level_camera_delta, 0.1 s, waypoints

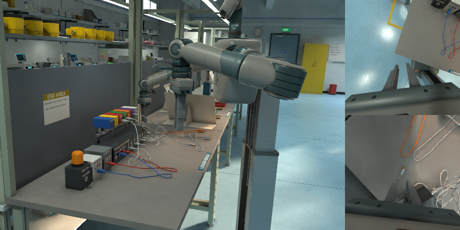R -183 495 2137, 2 100 0, 50 -1 -87, 27. L 31 255 1038, 0 100 0, -22 0 97, 27. Base. Camera 1405, 1 21 98, 100 -4 0

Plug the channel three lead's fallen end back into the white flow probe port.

R499518506499506502500 L500500499500500501500 B500500500
